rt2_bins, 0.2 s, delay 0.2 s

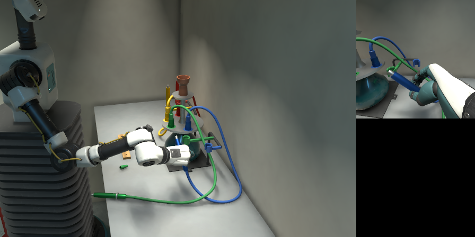R 638 -211 164, 13 69 -71, 97 7 25, 14, tips 14 30 124, 24 59 126, 7 61 125, -10 42 56, -22 42 51. Base. Camera 632 -1405 922, -1 90 -44, 100 2 1

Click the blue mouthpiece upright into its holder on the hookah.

0 143 135 150 165 139 117 254 128 128 128 128 128 128 128 128 128 128 128 128 128 128 128 128 128 128
